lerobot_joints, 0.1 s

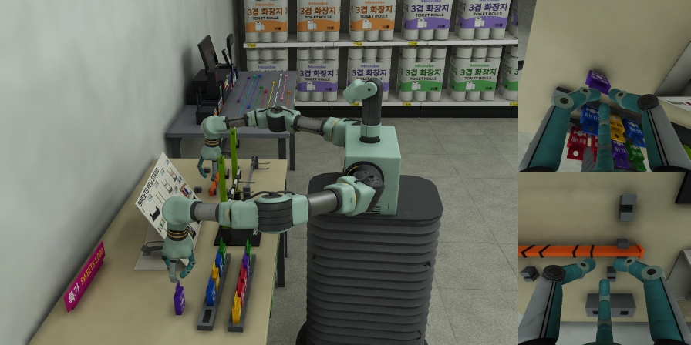R joints 94 29 -107 40 130 -91 -26, 682 -346 75, 11 0 -99, 45 89 5, 32, tips 0 -24 147, 20 12 147, -21 12 146. L joints 110 52 -119 73 -99 86 -37, 588 423 127, 14 -5 -99, 87 -48 15, 16, tips 0 16 147, 14 -7 146, -14 -8 146. Torso joints 264. Base. Camera 118 1583 1052, 16 -89 -44, -99 -16 -3
{"right_j1.pos": 93.7, "right_j2.pos": 28.6, "right_j3.pos": -107.2, "right_j4.pos": 40.1, "right_j5.pos": 129.9, "right_j6.pos": -91.2, "right_j7.pos": -26.1, "right_grip.pos": 22, "right_thumb_x.pos": 0.0, "right_thumb_y.pos": -24.1, "right_thumb_z.pos": 146.9, "right_index_x.pos": 20.5, "right_index_y.pos": 11.7, "right_index_z.pos": 146.6, "right_middle_x.pos": -20.7, "right_middle_y.pos": 11.5, "right_middle_z.pos": 146.4, "left_j1.pos": 109.7, "left_j2.pos": 51.8, "left_j3.pos": -118.9, "left_j4.pos": 72.9, "left_j5.pos": -98.9, "left_j6.pos": 86.2, "left_j7.pos": -37.3, "left_grip.pos": 11, "left_thumb_x.pos": 0.0, "left_thumb_y.pos": 15.8, "left_thumb_z.pos": 146.5, "left_index_x.pos": 13.8, "left_index_y.pos": -7.5, "left_index_z.pos": 146.2, "left_middle_x.pos": -13.7, "left_middle_y.pos": -8.1, "left_middle_z.pos": 146.3, "t1.pos": 263.8, "forward.pos": 0.0, "left.pos": 0.0, "turn_left.pos": 0.0}

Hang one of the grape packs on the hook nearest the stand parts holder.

{"right_j1.pos": 93.7, "right_j2.pos": 28.6, "right_j3.pos": -107.2, "right_j4.pos": 40.1, "right_j5.pos": 129.9, "right_j6.pos": -91.2, "right_j7.pos": -26.1, "right_grip.pos": 23, "right_thumb_x.pos": 0.0, "right_thumb_y.pos": -24.4, "right_thumb_z.pos": 147.0, "right_index_x.pos": 20.7, "right_index_y.pos": 11.9, "right_index_z.pos": 146.7, "right_middle_x.pos": -21.0, "right_middle_y.pos": 11.6, "right_middle_z.pos": 146.5, "left_j1.pos": 107.1, "left_j2.pos": 53.0, "left_j3.pos": -116.1, "left_j4.pos": 66.2, "left_j5.pos": -91.0, "left_j6.pos": 88.4, "left_j7.pos": -66.6, "left_grip.pos": 11, "left_thumb_x.pos": 0.0, "left_thumb_y.pos": 15.8, "left_thumb_z.pos": 145.9, "left_index_x.pos": 14.2, "left_index_y.pos": -7.6, "left_index_z.pos": 146.4, "left_middle_x.pos": -13.4, "left_middle_y.pos": -8.4, "left_middle_z.pos": 146.3, "t1.pos": 263.8, "forward.pos": 0.0, "left.pos": 0.1, "turn_left.pos": 0.0}
